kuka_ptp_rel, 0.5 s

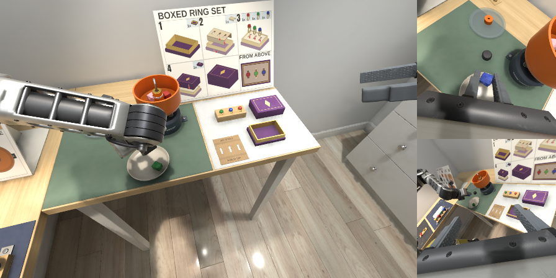R joints 13 45 25 118 -76 93 -15, 388 -266 292, 38 80 -46, 80 -54 -28, 110. L joints 84 35 -110 119 -134 100 134, 427 201 84, 45 45 -77, 71 -71 0, 26. Torso joints 469. Base. Camera 116 1 484, 62 1 -78, 1 -100 0

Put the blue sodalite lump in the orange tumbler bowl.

L: PTP_REL {A1 7.34, A2 -1.23, A3 17.09, A4 -18.69, A5 28.24, A6 -1.42, A7 -16.39}
L: GRIP(0.0)
